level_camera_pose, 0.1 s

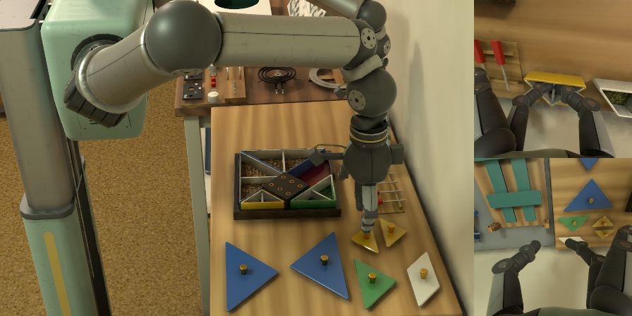R 180 782 1006, 0 100 0, -3 0 100, 40, tips 0 -30 145, 23 100 131, 0 28 146, -23 100 131. L 297 1002 1620, 0 99 -11, -2 11 99, 0, tips 0 11 145, 23 -101 131, 0 -6 147, -23 -101 131. Camera 1036, -2 55 84, 100 4 0
R545696501500600500497500600040t500500500i500500500m500500500r500500500 L574751655500599489498511599000t500500500i500500500m500500500r500500500

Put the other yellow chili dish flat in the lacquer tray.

Ri500504496r500504496 L574750655t500485493i500506505m500522487r500506505
